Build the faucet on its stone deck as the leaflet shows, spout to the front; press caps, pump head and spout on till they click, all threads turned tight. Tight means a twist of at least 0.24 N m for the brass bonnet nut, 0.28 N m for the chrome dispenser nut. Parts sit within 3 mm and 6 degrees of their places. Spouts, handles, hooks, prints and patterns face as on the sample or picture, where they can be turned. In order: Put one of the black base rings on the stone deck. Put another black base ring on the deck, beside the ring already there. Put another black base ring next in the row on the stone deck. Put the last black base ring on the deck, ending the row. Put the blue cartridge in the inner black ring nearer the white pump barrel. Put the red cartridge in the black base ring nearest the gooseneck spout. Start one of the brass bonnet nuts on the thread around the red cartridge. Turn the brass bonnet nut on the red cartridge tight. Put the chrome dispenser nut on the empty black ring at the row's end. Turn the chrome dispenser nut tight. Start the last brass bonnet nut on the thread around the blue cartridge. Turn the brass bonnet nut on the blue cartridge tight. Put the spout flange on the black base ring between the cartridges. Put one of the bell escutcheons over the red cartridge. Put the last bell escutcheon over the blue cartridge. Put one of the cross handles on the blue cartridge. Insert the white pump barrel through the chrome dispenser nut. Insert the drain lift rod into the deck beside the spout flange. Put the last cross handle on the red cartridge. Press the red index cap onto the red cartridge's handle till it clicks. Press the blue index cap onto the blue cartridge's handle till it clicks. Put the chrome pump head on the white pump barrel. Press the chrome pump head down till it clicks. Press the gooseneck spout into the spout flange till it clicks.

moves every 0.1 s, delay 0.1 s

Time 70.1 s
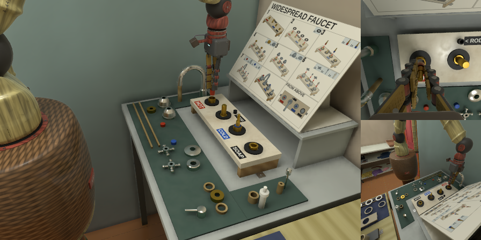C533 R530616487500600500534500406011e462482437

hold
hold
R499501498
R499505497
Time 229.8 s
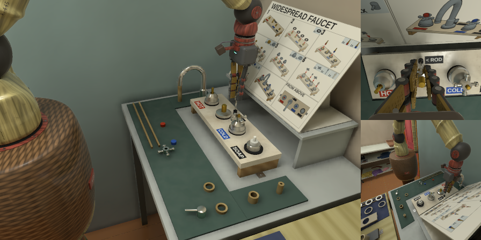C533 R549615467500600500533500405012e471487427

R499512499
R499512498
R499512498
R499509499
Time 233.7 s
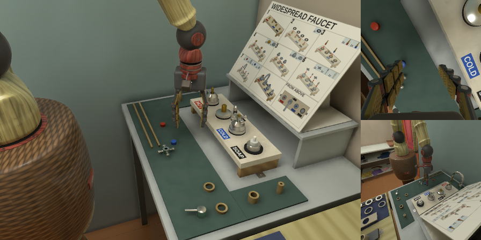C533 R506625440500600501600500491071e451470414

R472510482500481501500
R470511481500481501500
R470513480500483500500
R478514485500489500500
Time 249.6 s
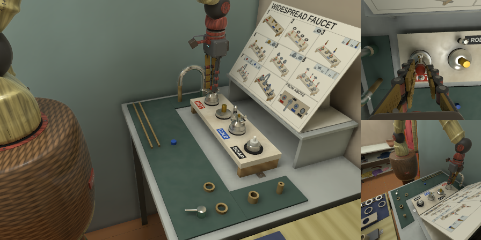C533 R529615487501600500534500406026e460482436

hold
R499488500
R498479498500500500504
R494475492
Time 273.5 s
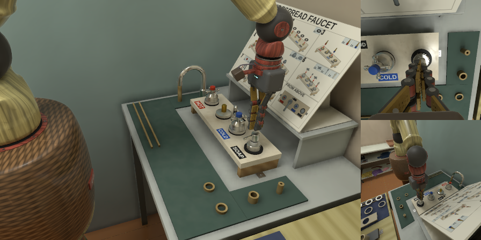C533 R554612417500600500533499406000e471479402

hold
hold
R500498498
hold
hold
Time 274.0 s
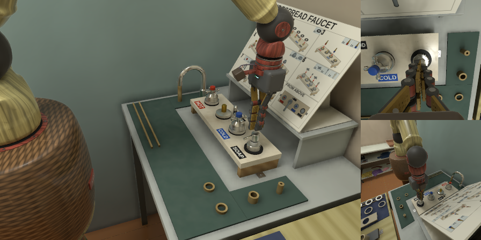C533 R555612416500600500533499406000e472479402

hold
R499498500500500499536
hold
hold
hold
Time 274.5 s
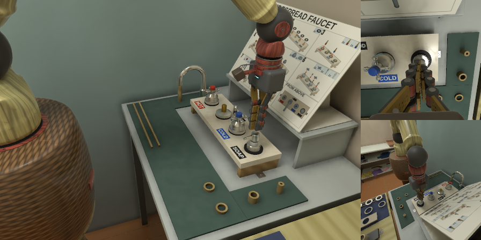C533 R555612417501600499533499406000e471478402

R499499498
hold
hold
hold
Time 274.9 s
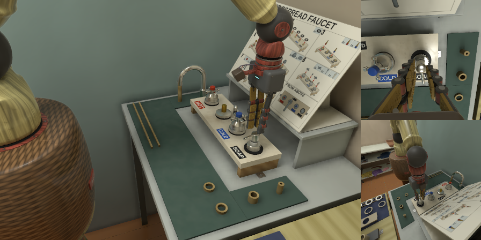C533 R555612416501600499533499406030e471478402

hold
hold
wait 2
R498505498500500501500
R498512498
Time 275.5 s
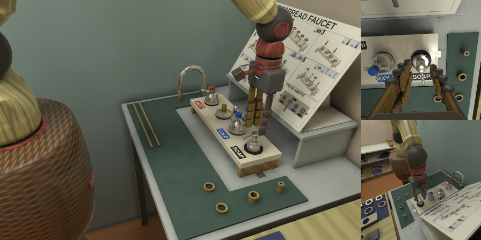C533 R554612416501600499533499406036e471478402

R499514498
R500510499501500500482
R498506499
hold
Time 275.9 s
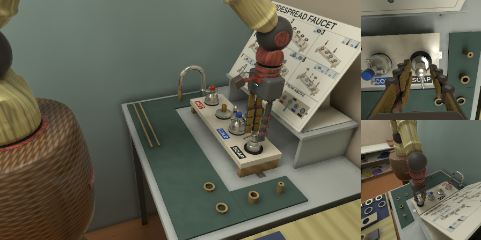C533 R554618416500600500533500406036e474482402

hold
R499498499
hold
hold
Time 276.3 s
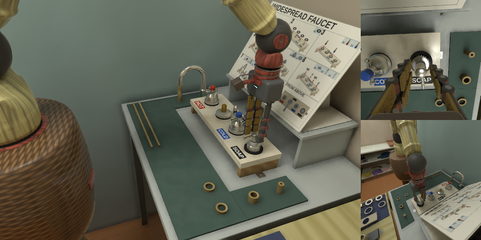C533 R554619416500600500533500406036e474482402

hold
hold
hold
R499498499500502500500
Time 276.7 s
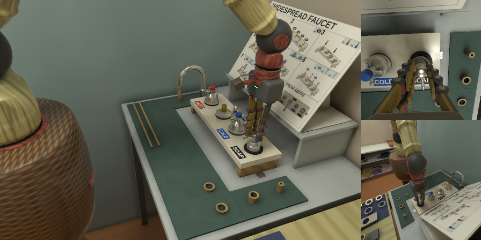C533 R554619416500600500533500406022e474482402

R500498499500505500495
R500498499500506500500
R500498500500506500500
hold
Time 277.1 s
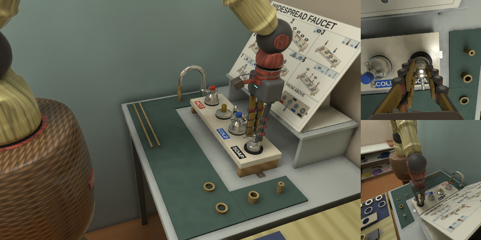C533 R555619416500600500526500404022e474482402

R499498499
hold
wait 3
R499499499500500500512
hold
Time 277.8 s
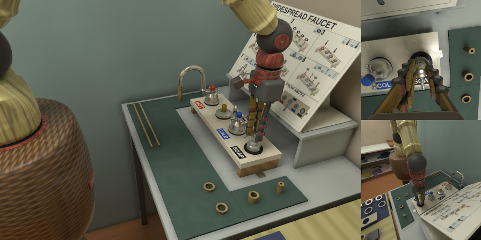C533 R555619416499600500525500403022e474482402

hold
hold
R499498499
hold
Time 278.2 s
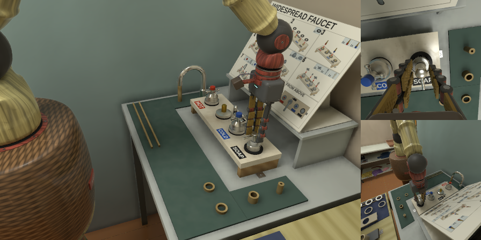C533 R555619416499600500525500403034e475483402

hold
hold
R499488499
R498478500
R496472507
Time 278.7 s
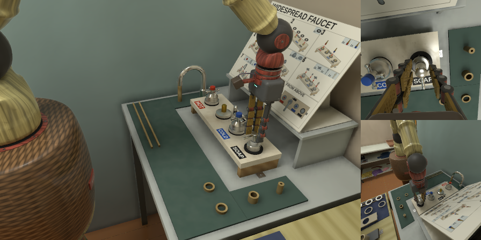C533 R554617416499600500525500403034e474482402

R492473516
R487479531
R481488543500499500500
R478493548
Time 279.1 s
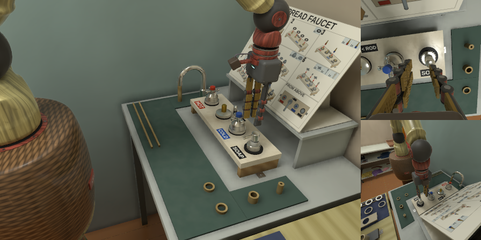C533 R550606426500600500525500403034e467475407

R479492549500499500500
R479492549501498500500
R478492549501498500500
R477493549
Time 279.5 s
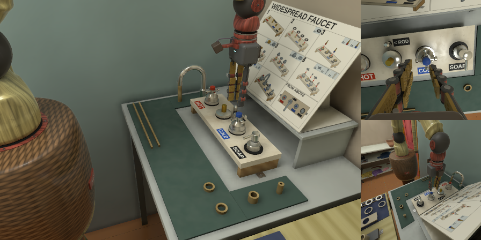C533 R543604446500600499527499404034e463473415

R478493549501498500500
R479493549
R479493549501498500500
R478493549
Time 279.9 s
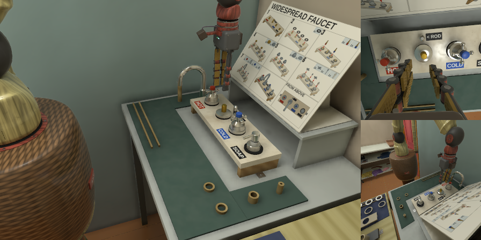C533 R533602471501600500529499404034e457473427

R478493549501498500500
R478492549
R479492550501498500500
R479493549
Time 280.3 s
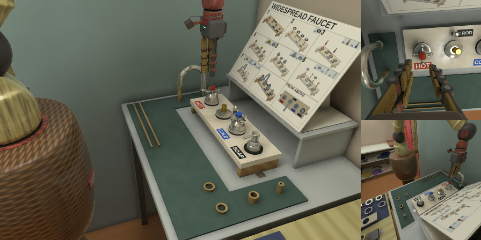C533 R524599493501600500531499405034e453475438

R479494548500499500500
R480495544501499500500
R482498538501499500500
R488503525
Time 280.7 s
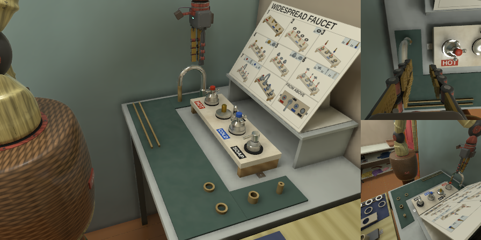C533 R515598514501600500533499406034e450479447

R494508512
R498506503
hold
R499498498
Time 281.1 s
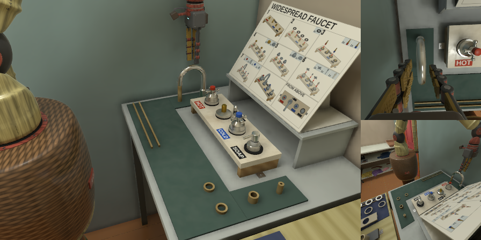C533 R513601519501600500533499406034e450481450

hold
hold
hold
R499505498
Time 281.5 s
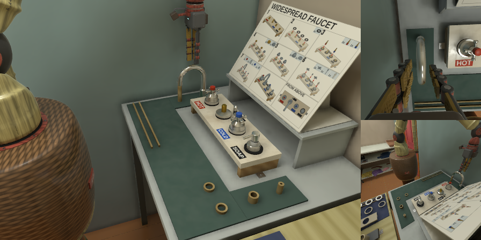C533 R513601519501600500533500406034e450481450

R499512498
R499519498
R500521499
R499522499
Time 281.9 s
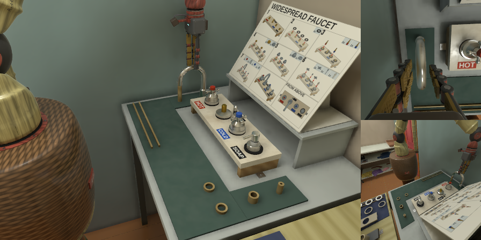C533 R513607519501600500533500406034e451483451

R499522499
R498522498
R498521498
R499515499
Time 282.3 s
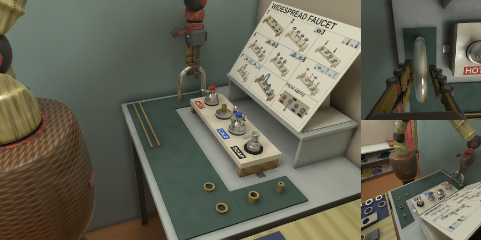C533 R513619519501600500533500406034e454490454

R500509499501500500475
R499504499
R498502498500500500500
hold
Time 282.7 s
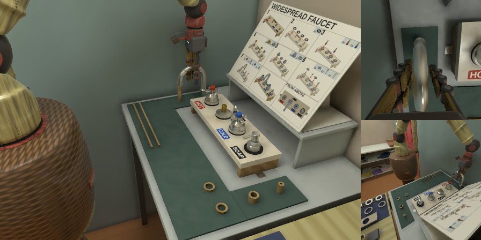C533 R513622519500600500533500406034e455492455

hold
hold
hold
hold
